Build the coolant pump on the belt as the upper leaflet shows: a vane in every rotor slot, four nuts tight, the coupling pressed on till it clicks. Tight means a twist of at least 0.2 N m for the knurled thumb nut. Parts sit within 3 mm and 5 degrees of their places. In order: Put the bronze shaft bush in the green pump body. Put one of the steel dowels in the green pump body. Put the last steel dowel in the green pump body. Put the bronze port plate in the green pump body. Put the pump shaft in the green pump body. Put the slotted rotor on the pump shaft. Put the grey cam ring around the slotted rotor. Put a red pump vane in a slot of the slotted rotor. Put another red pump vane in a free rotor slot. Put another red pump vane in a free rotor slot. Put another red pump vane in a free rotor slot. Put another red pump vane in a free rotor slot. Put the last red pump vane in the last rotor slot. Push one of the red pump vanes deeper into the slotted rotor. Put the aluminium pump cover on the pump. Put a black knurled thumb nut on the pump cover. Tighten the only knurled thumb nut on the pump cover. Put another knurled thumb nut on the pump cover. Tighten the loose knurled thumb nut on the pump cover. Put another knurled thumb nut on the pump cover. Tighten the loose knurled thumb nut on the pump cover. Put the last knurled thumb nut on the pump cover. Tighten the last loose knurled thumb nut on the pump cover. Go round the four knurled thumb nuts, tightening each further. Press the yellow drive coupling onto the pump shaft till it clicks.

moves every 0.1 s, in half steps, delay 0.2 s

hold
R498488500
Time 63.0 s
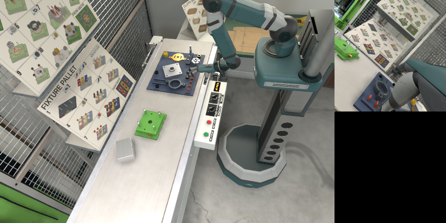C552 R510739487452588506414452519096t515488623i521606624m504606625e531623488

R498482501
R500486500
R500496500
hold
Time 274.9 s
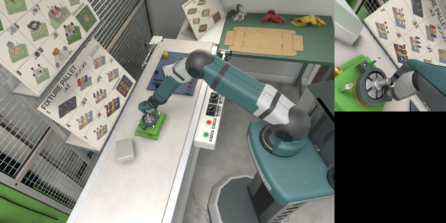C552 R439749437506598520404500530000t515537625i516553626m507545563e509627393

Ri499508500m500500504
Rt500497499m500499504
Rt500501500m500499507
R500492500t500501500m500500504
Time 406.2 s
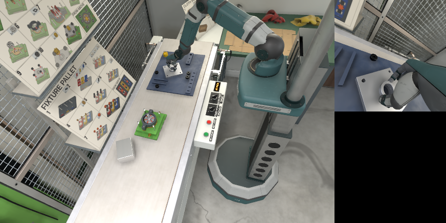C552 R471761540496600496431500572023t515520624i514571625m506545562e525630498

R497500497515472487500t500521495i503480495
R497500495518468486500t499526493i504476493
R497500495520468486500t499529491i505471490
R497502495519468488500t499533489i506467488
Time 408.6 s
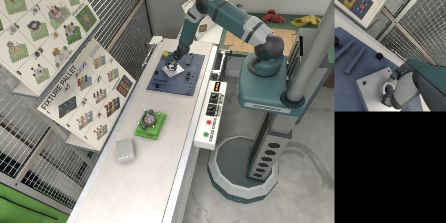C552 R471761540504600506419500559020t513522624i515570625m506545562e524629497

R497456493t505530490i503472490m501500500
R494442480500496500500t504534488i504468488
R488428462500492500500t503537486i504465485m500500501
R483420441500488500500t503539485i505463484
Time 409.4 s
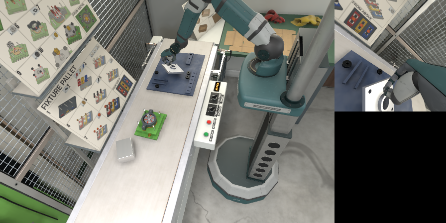C552 R467739527503600506414499551000t518541619i518550619m506545562e527612488

R474458416499482498500t497493505i497511506m500498512
R485480451t498495504i498509505
Rt499497504i499506504
R498502500t499502501i500499501
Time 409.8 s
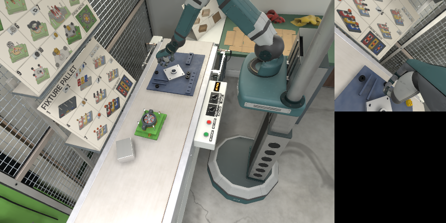C552 R462728509503600507408500540000t516538623i516556624m506543571e530600475

R500500500t500505500i501496500
Rt500502500i500498500
R506508510500504500500t500484500i499515500
R514522528498510501500t500471500i499527500
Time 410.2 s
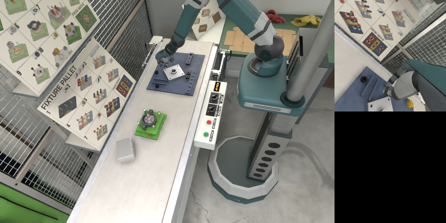C552 R462728509503600506409500540000t515540624i516555625m506543574e530600475

R524538547495516503500i499525500
R532550559495522503500
R537558570495526503500
R540560575495528505500
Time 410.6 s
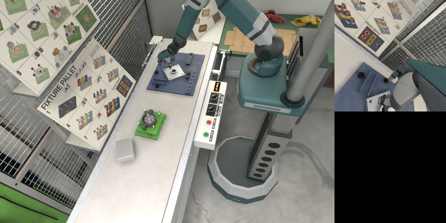C552 R467735517502600503413500550034t515513624i515581626m506543574e528605481

R542558574495528505500
R540558573495526505500
R535550562497522503500
R529540550497518503500
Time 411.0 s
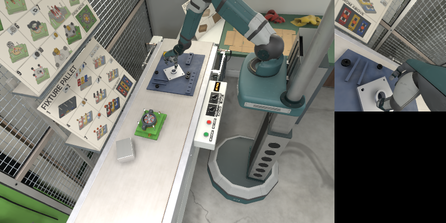C552 R473746530500600499423500564037t515511624i515583626m506543574e528613489

R519522531
hold
hold
hold
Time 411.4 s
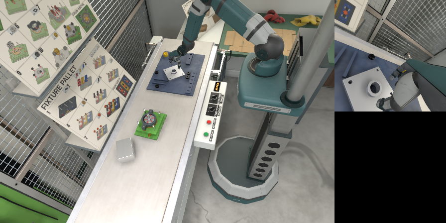C552 R478753539498600497430500572037t515511624i515583626m506543574e529620497

R490508489500498500500
R480516479500494500500
R480530479500494500500
R489538485
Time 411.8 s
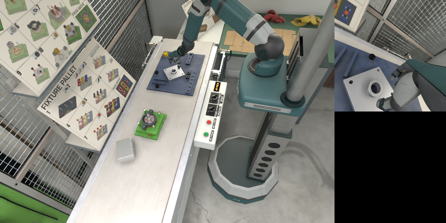C552 R476754537498600497429500570037t515511624i515583626m506543574e527621496

R496536493
R499526498
R500514500
hold
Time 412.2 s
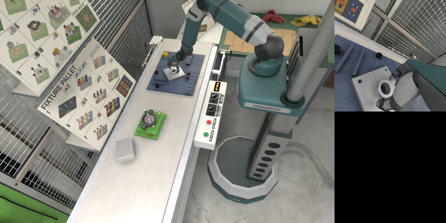C552 R475761535498600497428500569037t515511624i515583626m506543574e525627497

hold
Rt500507500i500495500
hold
Ri500495500
Rt500504500i500495500
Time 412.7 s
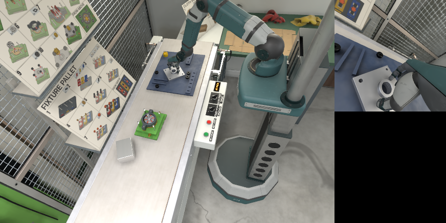C552 R475761535497600498428500569035t515512624i515582625m506543574e525628497

Ri500495500
Rt500503500i500495500
Rt500498500i500495500
Ri501494500
hold
Ri501494500
Ri500494500
Ri500494500
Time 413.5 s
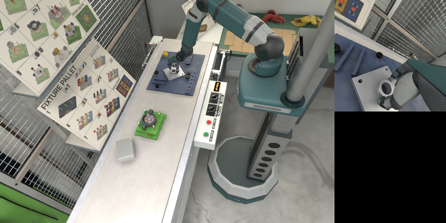C552 R474761535497600498428499570028t515516624i515574626m506543574e525627497

Ri500493500
Ri500492499
Ri500491499
Rt501515498i502483496m500500499
Rt502531492i505470489m500500497
Rt504542485i507460481
Rt504541486m500500497
R501504496i507460481m500500497
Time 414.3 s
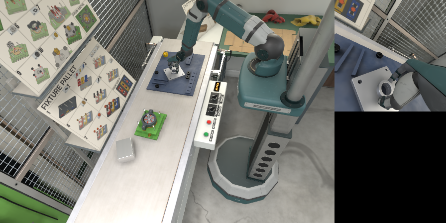C552 R474761535497600498428499570024t515517624i515570626m506543573e525628497

Rm500500497
Rt503541485m500500497
hold
R500504498500498498500m500500497
R501504496503492495500
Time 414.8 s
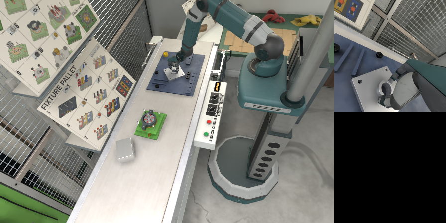C552 R474761535497600498428500570023t516518624i514569625m507543568e525627497

R501504496508484492500m500500497
R499504496513476489500
R497504493515472487500
R497504493517468488500t502540485m500501498
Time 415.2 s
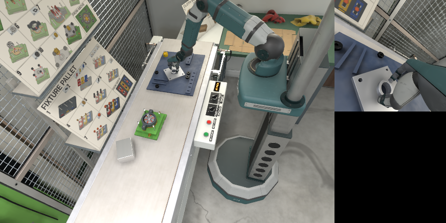C552 R475761535500600502423499564023t517519624i514569625m507543565e524627496

R497504493520468486500
R497504493519468488500
R497504493519470490500
R499504494518474492500t499538486m500501500
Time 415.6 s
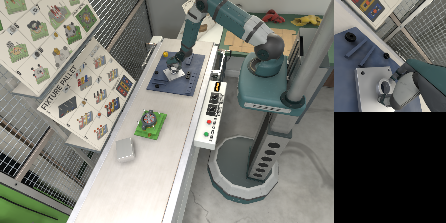C552 R475761535508599515411500546022t518520624i514569625m507544563e524627495

R499504496514482495500
R499504496504494499500
R499504498495506503500
R500504500488514506500
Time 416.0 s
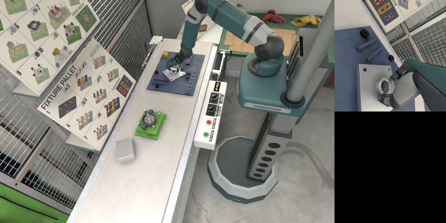C552 R475761535509596526405500532021t518521624i514569625m507545563e523627495

R500502502486520507500
R500502502484524507500
R501502504482526508500
R503502505484526509500
